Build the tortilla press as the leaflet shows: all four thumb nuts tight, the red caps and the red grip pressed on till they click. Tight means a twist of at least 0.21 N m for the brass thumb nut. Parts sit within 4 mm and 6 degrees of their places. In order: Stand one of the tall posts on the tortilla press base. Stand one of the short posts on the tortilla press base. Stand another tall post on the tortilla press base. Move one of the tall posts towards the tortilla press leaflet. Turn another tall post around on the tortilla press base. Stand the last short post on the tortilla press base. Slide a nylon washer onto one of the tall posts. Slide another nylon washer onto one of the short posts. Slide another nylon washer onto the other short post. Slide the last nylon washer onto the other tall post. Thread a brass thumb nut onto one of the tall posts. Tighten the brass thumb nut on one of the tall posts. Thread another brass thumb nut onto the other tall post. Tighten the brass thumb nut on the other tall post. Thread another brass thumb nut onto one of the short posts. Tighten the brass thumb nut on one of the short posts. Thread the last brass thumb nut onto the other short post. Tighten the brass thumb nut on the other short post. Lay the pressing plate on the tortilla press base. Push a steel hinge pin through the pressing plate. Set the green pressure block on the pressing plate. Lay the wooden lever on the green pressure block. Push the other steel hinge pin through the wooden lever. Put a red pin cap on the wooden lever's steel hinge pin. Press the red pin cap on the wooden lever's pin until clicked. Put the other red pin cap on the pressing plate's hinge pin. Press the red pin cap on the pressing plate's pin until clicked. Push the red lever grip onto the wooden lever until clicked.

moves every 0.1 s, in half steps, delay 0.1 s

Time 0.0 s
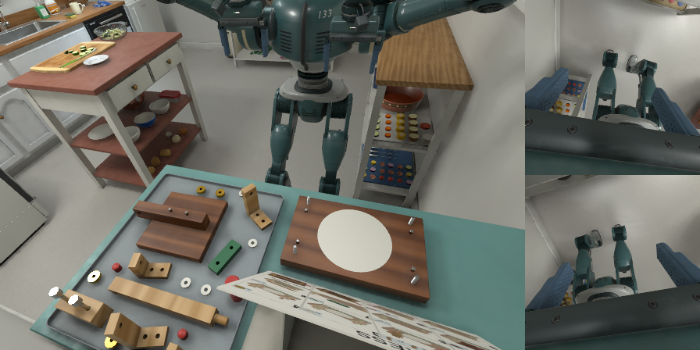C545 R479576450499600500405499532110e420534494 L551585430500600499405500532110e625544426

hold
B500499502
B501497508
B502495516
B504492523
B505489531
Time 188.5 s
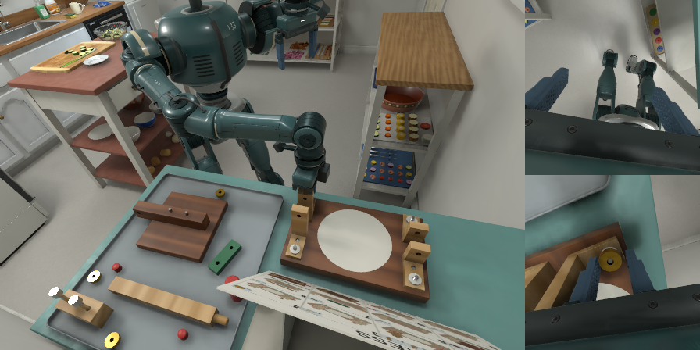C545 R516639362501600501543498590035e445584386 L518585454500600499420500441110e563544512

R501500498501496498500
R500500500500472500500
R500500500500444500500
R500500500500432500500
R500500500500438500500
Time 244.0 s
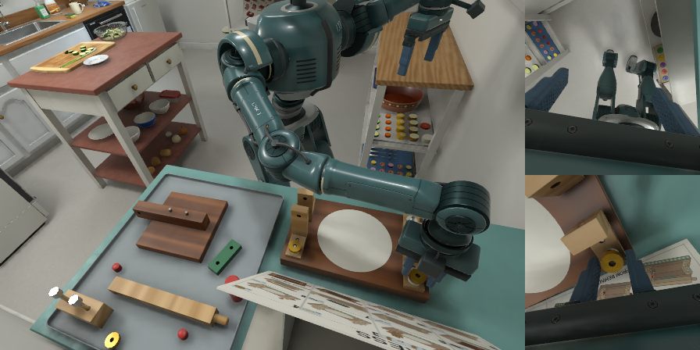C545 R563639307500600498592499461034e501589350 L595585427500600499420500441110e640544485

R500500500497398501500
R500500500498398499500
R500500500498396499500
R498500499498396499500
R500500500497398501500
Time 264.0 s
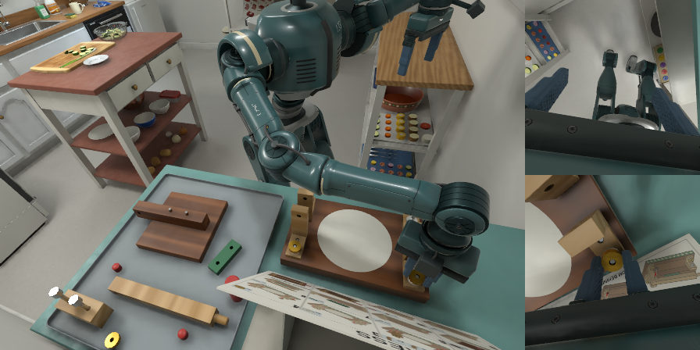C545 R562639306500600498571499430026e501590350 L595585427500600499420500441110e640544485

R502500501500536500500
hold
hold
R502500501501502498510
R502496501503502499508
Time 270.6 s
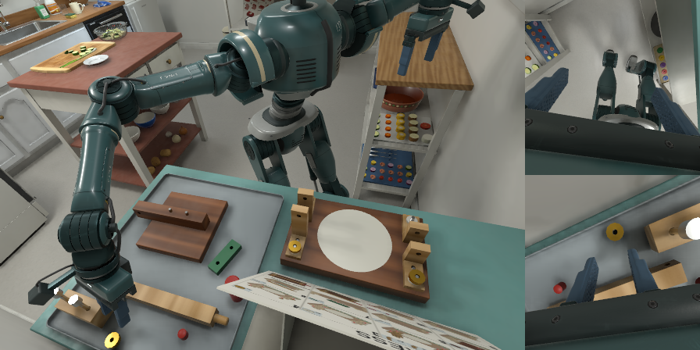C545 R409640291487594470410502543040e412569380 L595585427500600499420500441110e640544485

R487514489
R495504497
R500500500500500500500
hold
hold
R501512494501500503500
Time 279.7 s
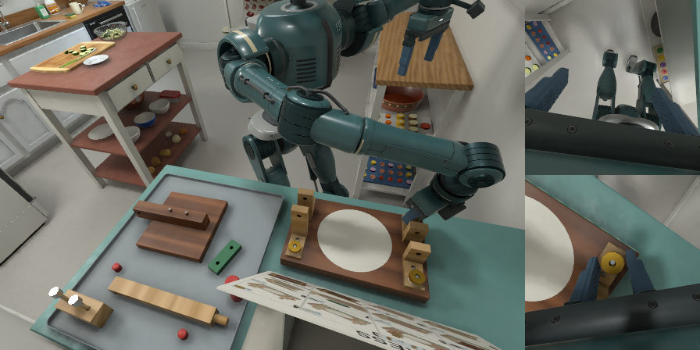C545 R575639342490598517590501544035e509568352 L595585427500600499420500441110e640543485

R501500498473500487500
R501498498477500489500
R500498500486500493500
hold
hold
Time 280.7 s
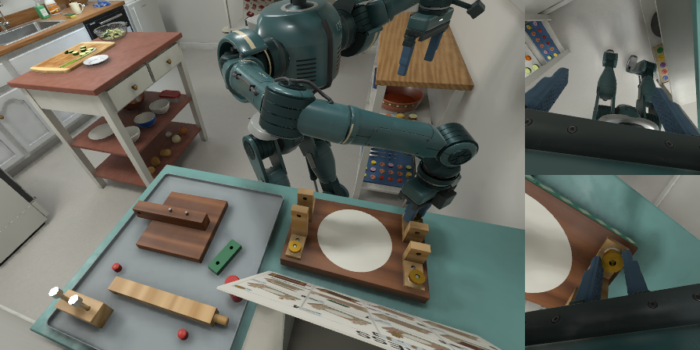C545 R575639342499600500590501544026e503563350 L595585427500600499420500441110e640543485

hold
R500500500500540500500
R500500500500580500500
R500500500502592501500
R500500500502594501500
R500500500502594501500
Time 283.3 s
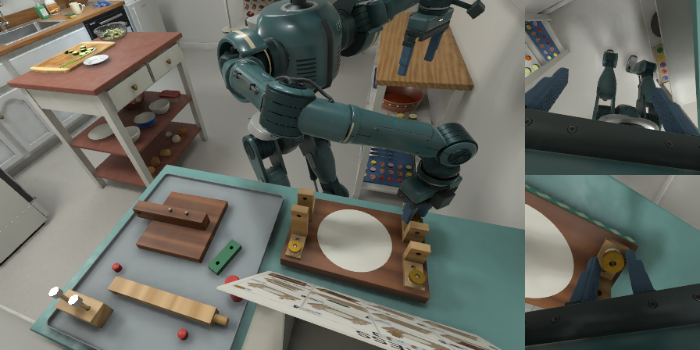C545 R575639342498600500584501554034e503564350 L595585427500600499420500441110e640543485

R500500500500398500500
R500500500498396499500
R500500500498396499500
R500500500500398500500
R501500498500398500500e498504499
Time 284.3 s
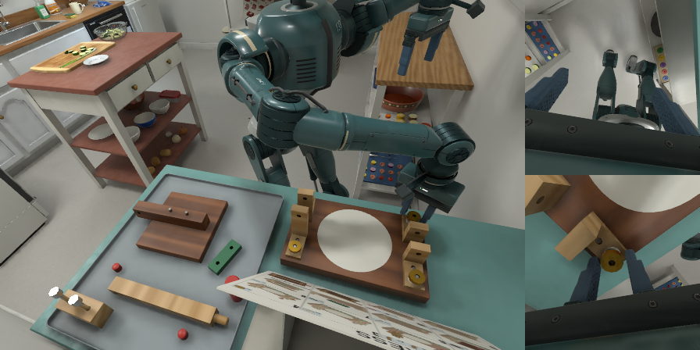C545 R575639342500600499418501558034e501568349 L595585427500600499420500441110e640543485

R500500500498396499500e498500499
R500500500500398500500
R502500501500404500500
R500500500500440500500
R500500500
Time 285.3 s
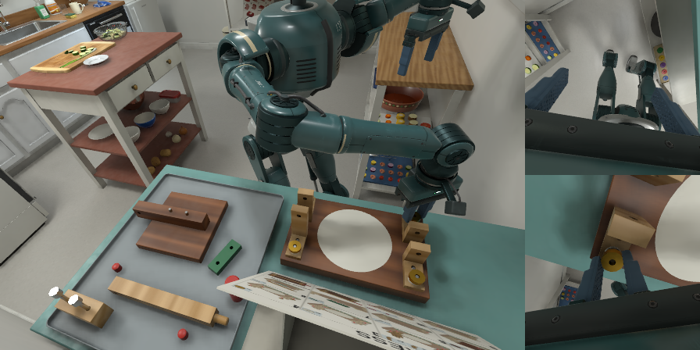C545 R575639342501600500403501476026e501569349 L595585427500600499420500441110e640544485

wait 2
R500500500500544500500
R500500500500588500500
R500500500500602500500
R500502500502602501500
R500502500502602501500e507486504
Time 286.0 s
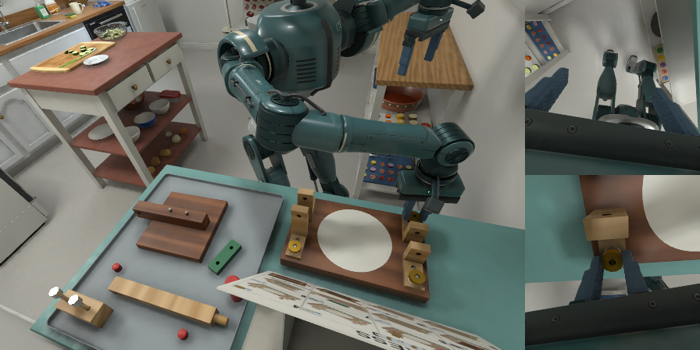C545 R575639342501600499407501537026e501569349 L595585427500600499420500441110e640544485

R500502500502604501500
R500502500502604501500
R500502500502602501500
R499502502502604501500
R499502502502604501500
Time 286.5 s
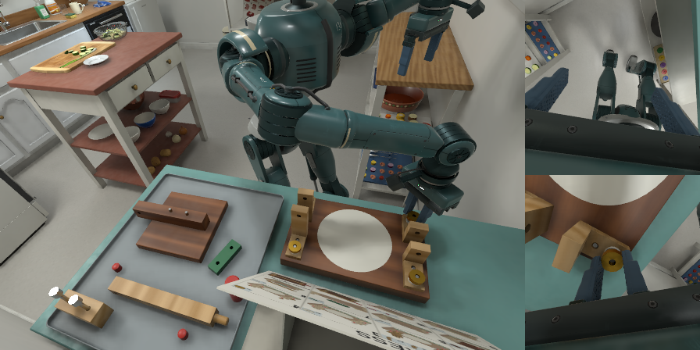C545 R575639342500600498478501598026e503566349 L595585427500600499420500441110e640543485

R499502502502602501500
R499502502502602501500
R499502502503604499500
R499502502503604499500
R499500502502604501500
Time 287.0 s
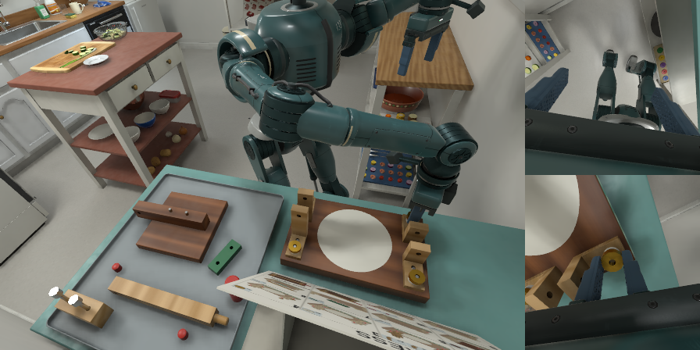C545 R575639342499600499569501572026e503565350 L595585427500600499420500441110e640543485

R499500502502602501500e507488504
R499500502503602499500
R502500501503604499500
R502500501502604501500
R502500501502602501500
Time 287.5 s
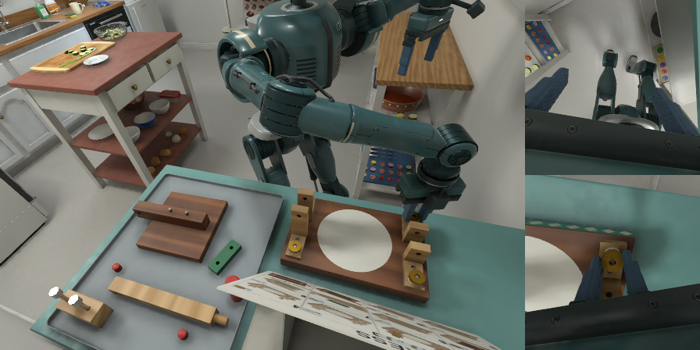C545 R575639342499600500598501482026e504562351 L595585427500600499420500441110e640543485

R500500500503602499500
R500500500503604499500
R500500500502604501500
R502500501502596501510e506486505
R502500501502558501508
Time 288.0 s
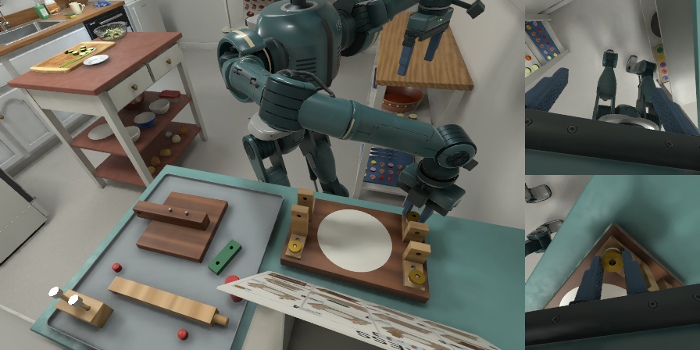C545 R575639342500600501541501409026e504559351 L595585427500600499420500441110e640543485

R500500500502520501500
R498500499500504500500
hold
hold
hold
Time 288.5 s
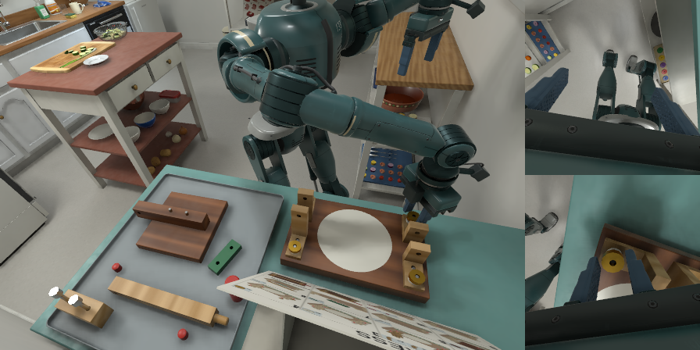C545 R575639342500600501524501403034e505559351 L595585427500600499420500441110e640543485

R500500500500456500500
R500500500500412500500
R500500500498398499500
R500502500498398499500
R500500500500398500500
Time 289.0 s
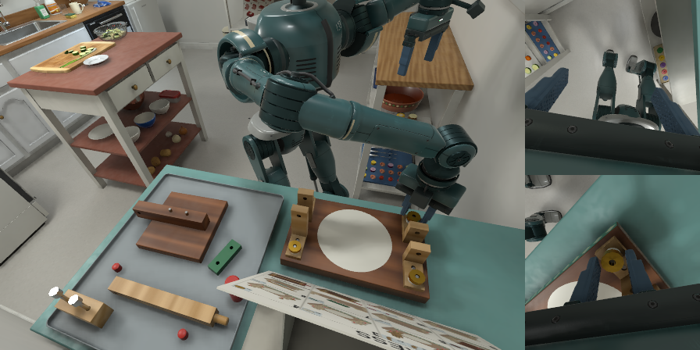C545 R575639342499600501587501451034e504562351 L595585427500600499420500441110e640543485

R500500500498398499500
R500500500498396499500e498504499
R500500500498396499500
R500500500498398499500
R500502500499398502500
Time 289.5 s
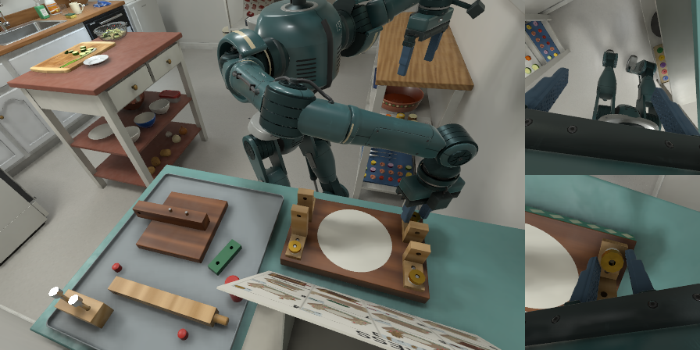C545 R575639342499600500593501536034e503564350 L595585427500600499420500441110e640544485

R500500500497396501500
R500500500498396499500
R500500500500398500500e494502499
R500500500500398500500
R500500500498396499500
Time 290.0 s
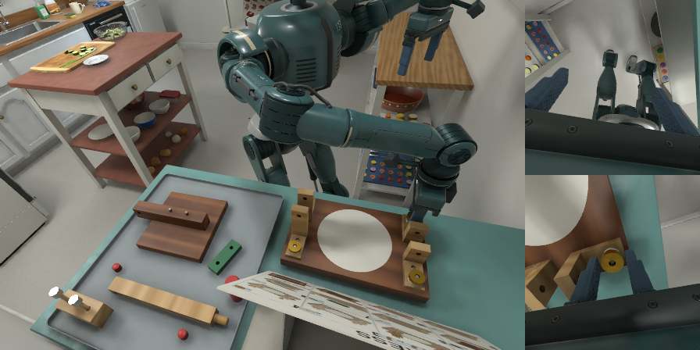C545 R575639342499600499522501598034e503566350 L595585427500600499420500441110e640543485

R500500500498398499500
R500500500500398500500
R500500500500398500500
R500500500498396499500e496502498
R500500500498396499500
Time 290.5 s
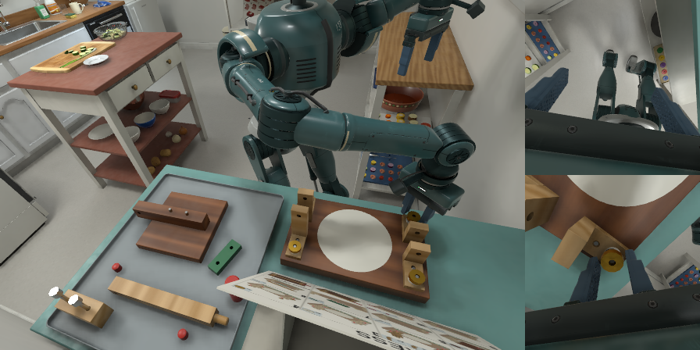C545 R575639342500600498431501573034e502568349 L595585427500600499420500441110e640543485

R500500500500398500500
R500500500500398500500
R500500500498398499500
R500500500498404499500
R500500500500440500500
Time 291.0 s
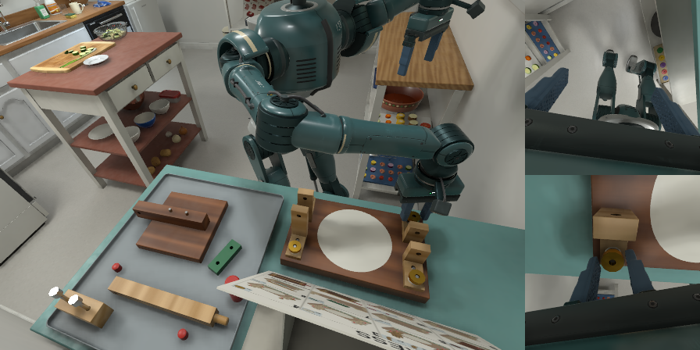C545 R575639342502600499401501486034e500570348 L595585427500600499420500441110e640543485

R500500500500478500500
hold
R502500501500500500486
hold
hold
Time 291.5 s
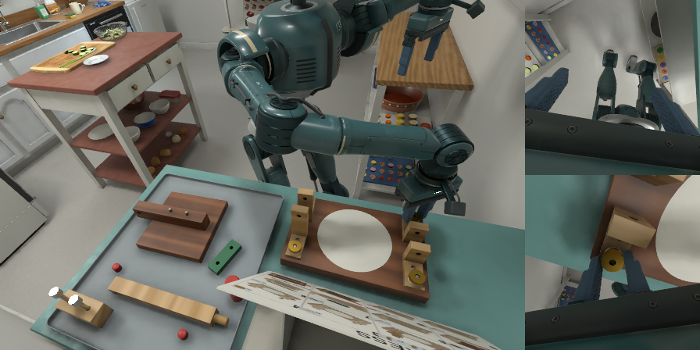C545 R575639342501600500403501476028e501570348 L595585427500600499420500441110e640543485

hold
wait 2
R500500500500544500504e502492501
R500500500502588501500
R500502500502602501500
R500502500502602501500
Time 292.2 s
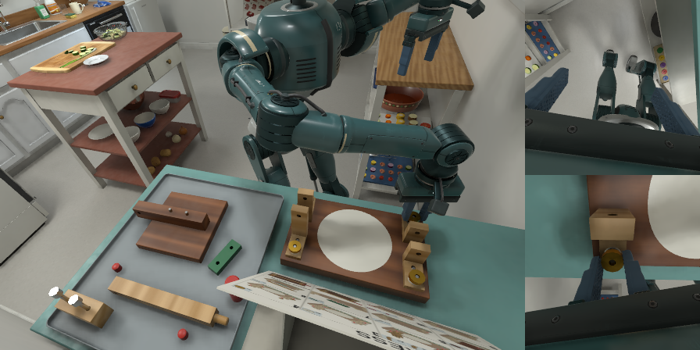C545 R575639342501600499404501528027e501569349 L595585427500600499420500441110e640543485

R500500500500604500500
R500500500500604500500e505488503
R500500500502604501500
R500500500502602501500
R499500502502602501500
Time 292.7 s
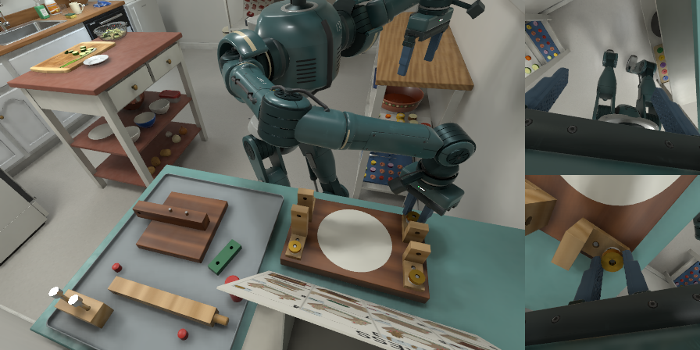C545 R575639342499600499469501595027e502567349 L595585427500600499420500441110e640544485

R499502502500604500500
R499502502500604500500
R502500501502602501500
R502500501502602501504
R502500501501604498500e505486503
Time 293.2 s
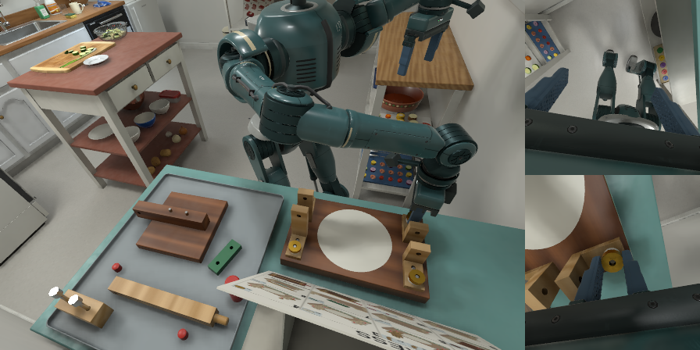C545 R575639342498600499562502579026e503566350 L595585427500600499420500441110e640544485

R502500501501604498500
R502500501503602499500
R502500501503602499500
R502500501502604501500
R502500501502604501500
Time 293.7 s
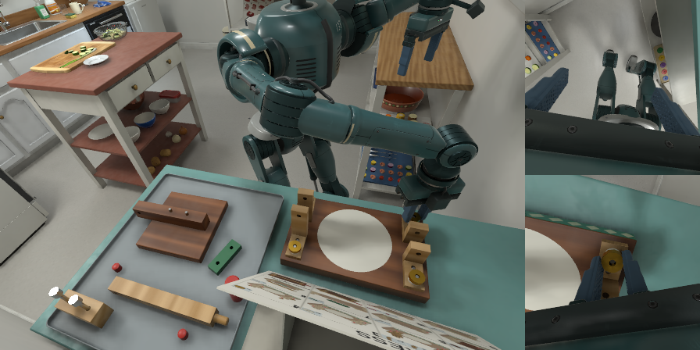C545 R575639342499600501600501492026e504563350 L595585427500600499420500441110e640543485

R502500501502602501500
R502500501502602501500
R502500501502604501500
R500500500502604501500
R500500500502596501510
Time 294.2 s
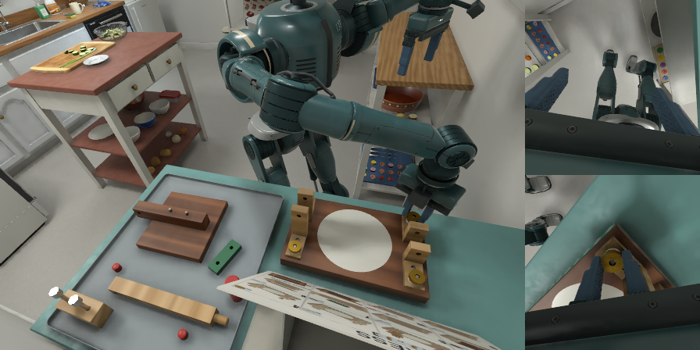C545 R575639342500600501549501413026e504560351 L595585427500600499420500441110e640543485

R500500500502558501508
R500502500500520500500
hold
hold
hold
R500498500500454500500e500500500
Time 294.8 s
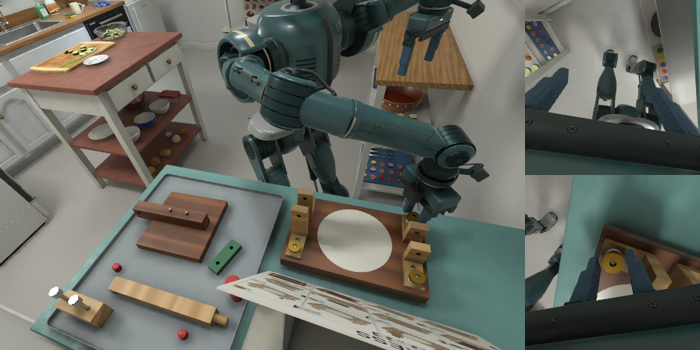C545 R575640342500600501524501403034e505560351 L595585427500600499420500441110e640543485

R500500500500410500500
R500500500500394500500
R498500499498394499500
R500500500498394499500
R500500500498392499500
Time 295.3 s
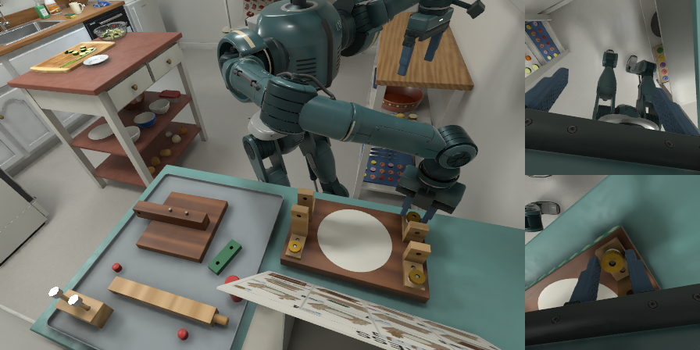C545 R575639342500600501588501453034e504562350 L595585427500600499420500441110e640543485

R500500500500392500500
R500500500500394500500
R500500500498394499500e500500500
R500500500498394499500
R500500500498392499500
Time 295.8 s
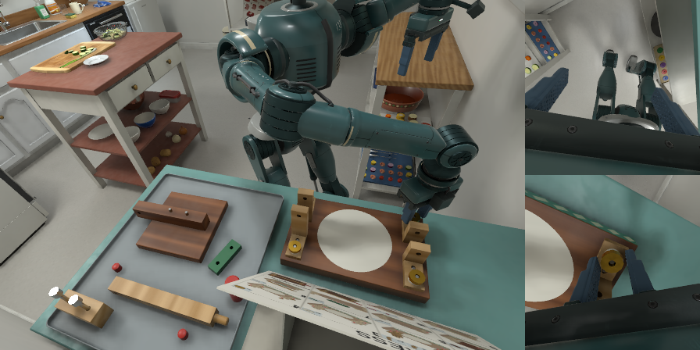C545 R575639342499600500586501551034e504564350 L595585427500600499420500441110e640543485

R500500500498392499500
R500500500498394499500
R500500500500394500500
R500500500500394500500
R500500500498394499500
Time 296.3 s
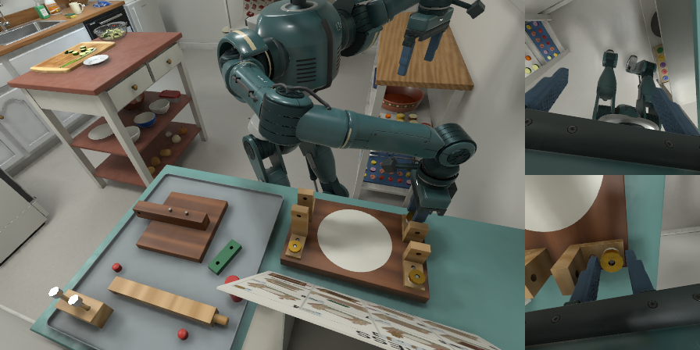C545 R575639342499600499502501600034e502567349 L595585427500600499420500441110e640543485

R499500502498392499500e496502498
R500500500498392499500
R501498498498394499500
R500500500500394500500
R500500500500394500500
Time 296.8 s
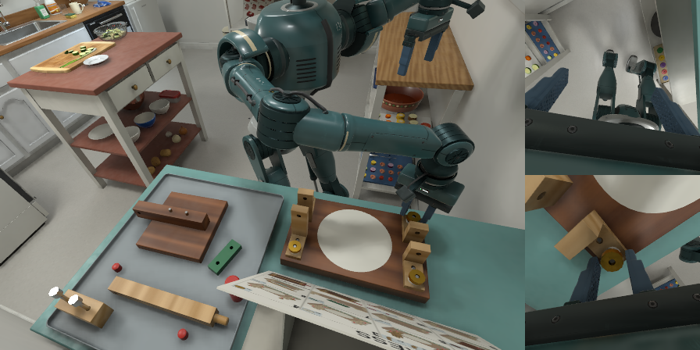C545 R575639342501600499416501555034e501569349 L595585427500600499420500441110e640543485

R500500500498394499500e498500499
R500500500498394499500
R500500500498400499500
R500500500500438500500
R500500500499478502500
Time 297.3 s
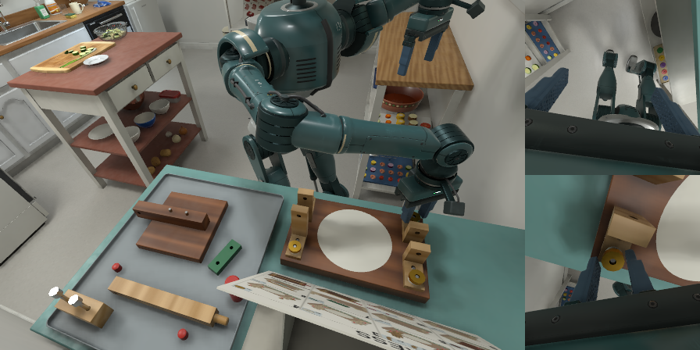C545 R575639342502600500407502464034e501570348 L595585427500600499420500441110e640543485

hold
R500500500500500500486
hold
hold
hold
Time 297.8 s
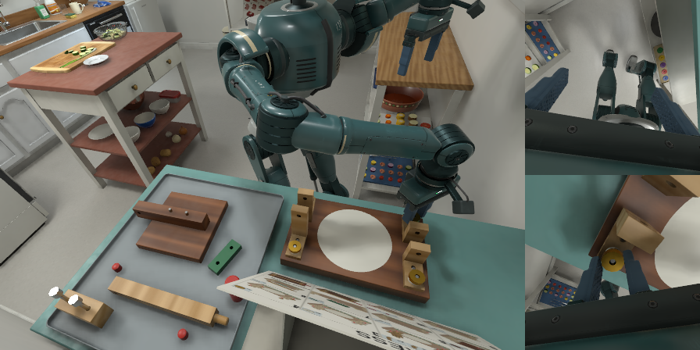C545 R575639342501600500408501460026e501570348 L595585427500600499420500441110e640543485

hold
hold
R500500500500546500500
R500500500500590500500
R500500500502606501500
R500500500502606501500
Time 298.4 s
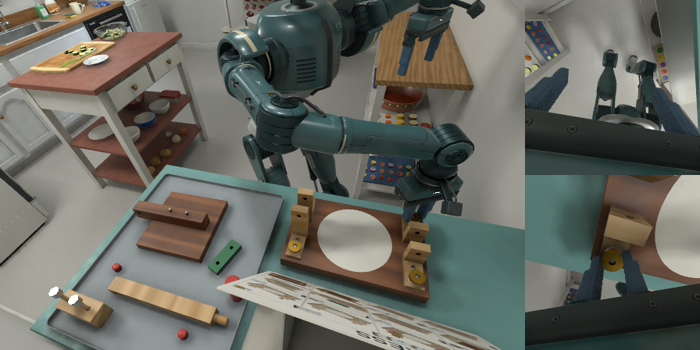C545 R575639342501600499400501502026e501569349 L595585427500600499420500441110e640543485

R500500500502606501500e501488503
R500500500500608500500
R500500500502608501500
R500500500502606501500
R500500500502606501500
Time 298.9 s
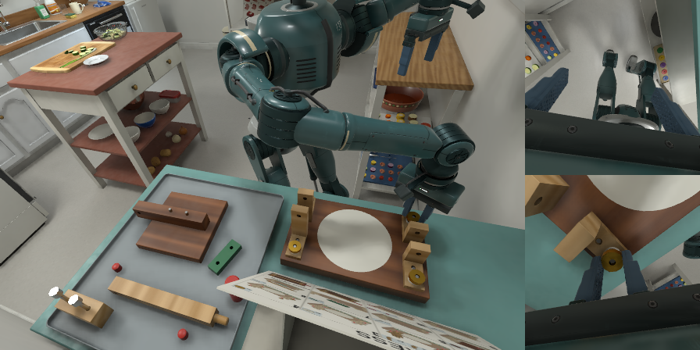C545 R575639342500600499449501586026e502567349 L595585427500600499420500441110e640543485

R500500500502608501500
R500500500502608501500
R499500502502608501500
R499500502502606501500e503486504
R499500502503606499500
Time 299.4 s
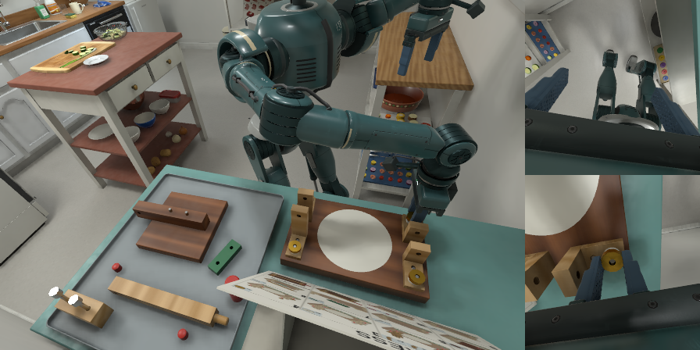C545 R575639342499600499547502588026e503565350 L595585427500600499420500441110e640543485

R501500503503608499500
R502500501502608501500
R502500501502606501500
R502500501502606501500
R502500501502606501500
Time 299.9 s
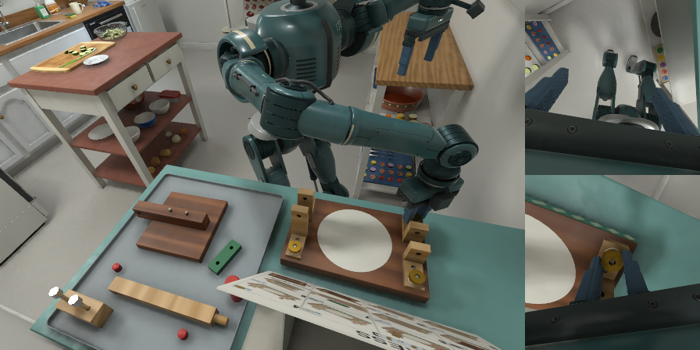C545 R575639342499600500600501507026e504563350 L595585427500600499420500441110e640543485

R502500501500606500500
R502500501500608500500
R502500501503608499500
R502500501503606499500e503486504
R502500501502600501510
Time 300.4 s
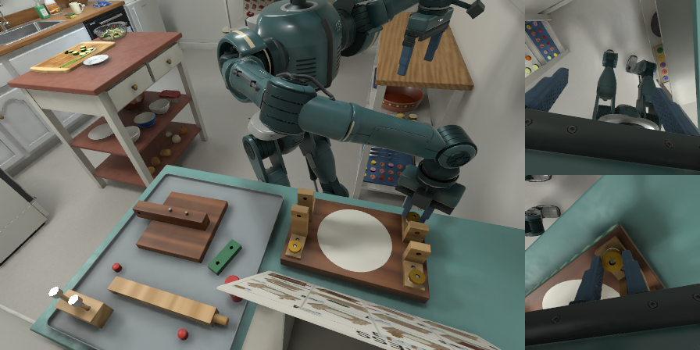C545 R575639342500600501558501419026e504560351 L595585427500600499420500441110e640544485

R502500501500562500508
R500500500500522500500
hold
hold
hold
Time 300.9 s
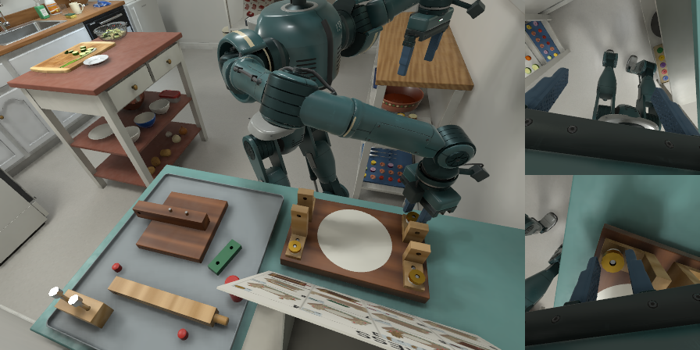C545 R575639342500600501524501403034e505559351 L595585427500600499420500441110e640544485

R500500500500456500500
R500500500500412500500
R500500500500398500500
R500500500498396499500
R500500500498396499500
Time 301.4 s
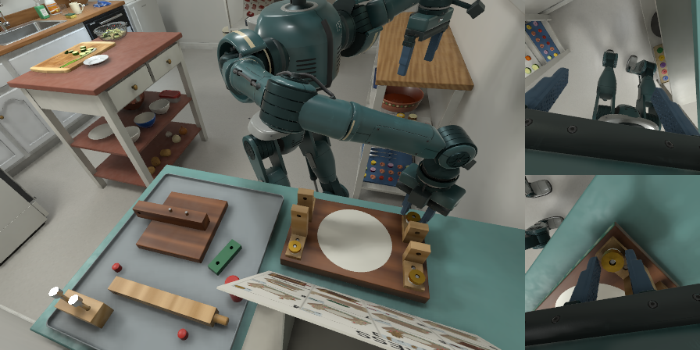C545 R575639342499600502576501435034e504562350 L595585427500600499420500441110e640544485

R500500500498396499500
R500500500498398499500e503504499
R500500500498398499500
R500500500498396499500
R500500500499396502500
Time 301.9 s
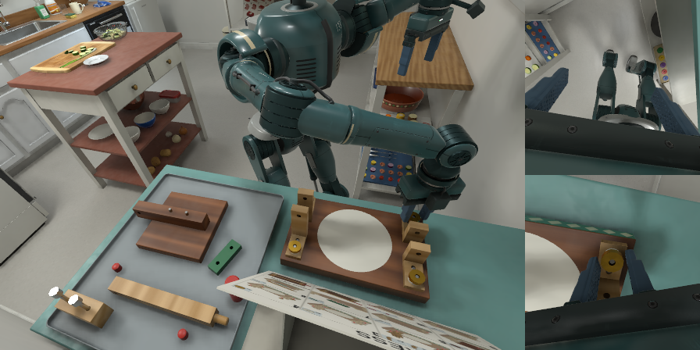C545 R575639342499600500596501527034e503564350 L595585427500600499420500441110e640544485

R500500500500396500500
R500500500498396499500
R498500499498398499500
R500500500500398500500e498502499
R502500501498396499500
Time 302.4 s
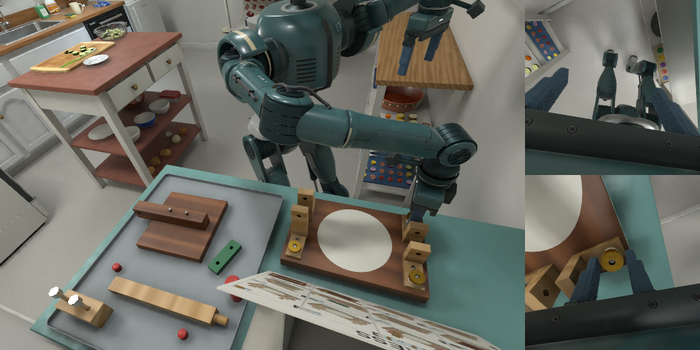C545 R575639342499600499531501595034e503566349 L595585427500600499420500441110e640543485

R502500501498396499500
R500502500500398500500
R499500497500398500500
R500498500498396499500
R499500502498404499500
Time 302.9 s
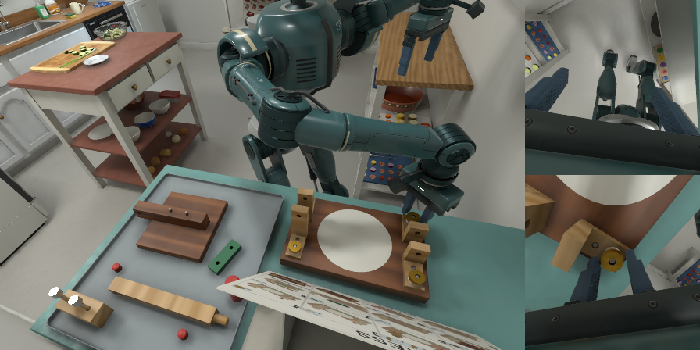C545 R575639342500600499438501578034e502568349 L595585427500600499420500441110e640543485

R500500500500440500500
hold
R500500500
hold
R500500500500500500486
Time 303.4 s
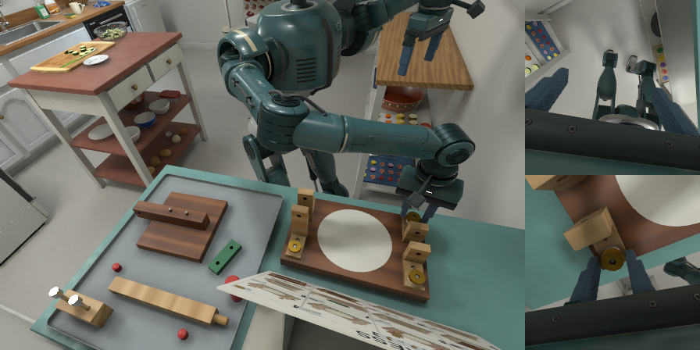C545 R575639342501600499414501551034e501569349 L595585427500600499420500441110e640543485

R500500500
hold
hold
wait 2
R500500500500542500504e504490502
R500500500500582500500
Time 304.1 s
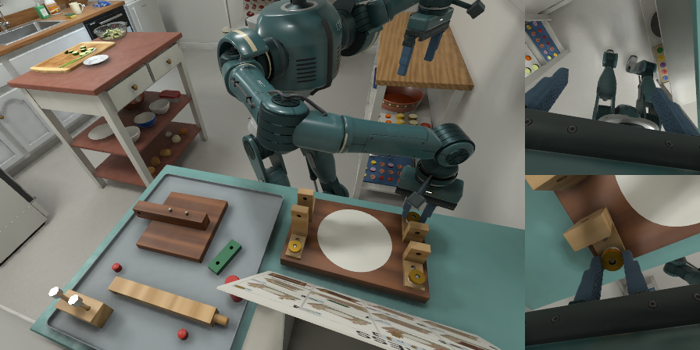C545 R575639342501600499416501554027e502568349 L595585427500600499420500441110e640543485

R500500500500596500500
R500500500502598501500
R500500500502598501500
R500500500500598500500
R500500500500598500500
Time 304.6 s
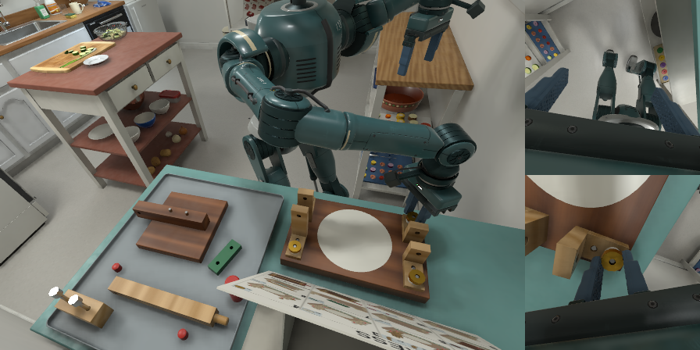C545 R575639342499600499492501600027e502567349 L595585427500600499420500441110e640543485

R500500500502598501500
R502500501502598501500e504488504
R502500501502596501500
R502500501500596500500
R502500501500598500500
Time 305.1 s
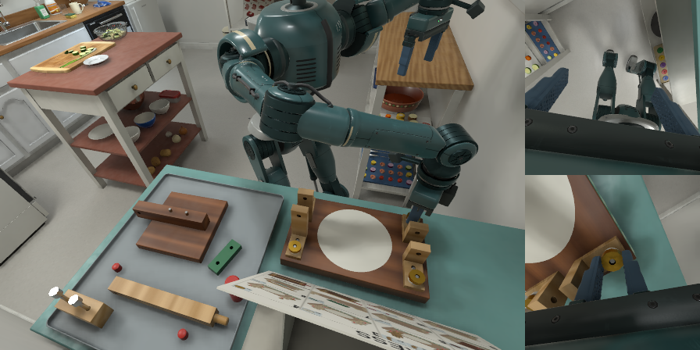C545 R575639342498600500575502567026e504565350 L595585427500600499420500441110e640544485

R502500501501598498500
R502500501503598499500
R502500501503598499500
R502500501500594500500
R502500501500582500500
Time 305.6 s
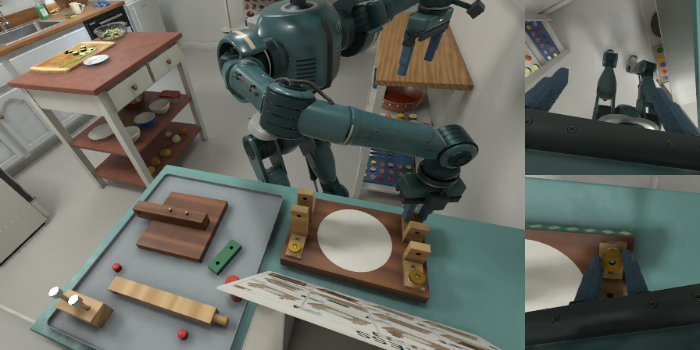C545 R575639342499600501598501480026e504563350 L595585427500600499420500441110e640544485

R502500501502568501500
R502500501503562499500e501488503
R502500501501556498500
R500500500500536500500
R501500498
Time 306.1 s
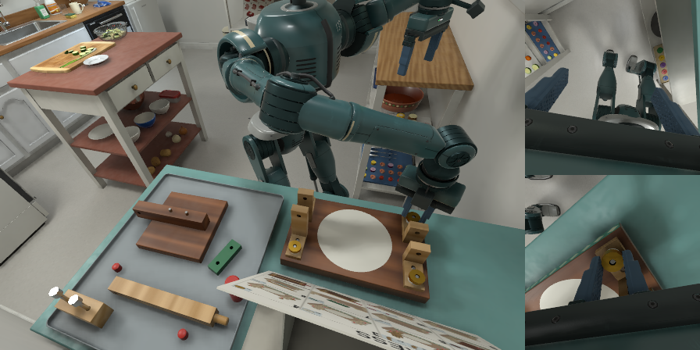C545 R575639342500600501571501430028e504561351 L595585427500600499420500441110e640543485

hold
hold
R501500498500504500490
R501500498500506500500
R501500498500510500500
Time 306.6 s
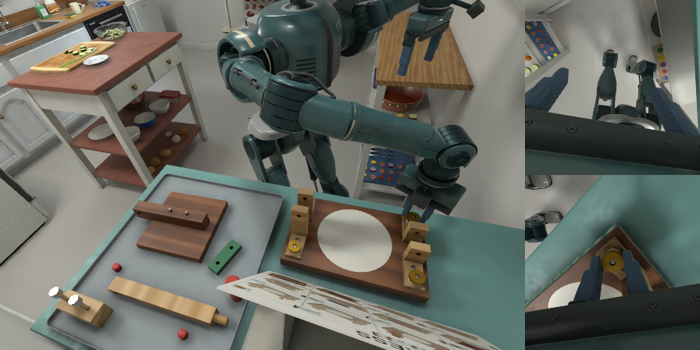C545 R575639342500600502568501427027e504561351 L595585427500600499420500441110e640543485

R501500498500514500500
R501500498500518500500
R501500498500520500500
R501500498500514500500
hold
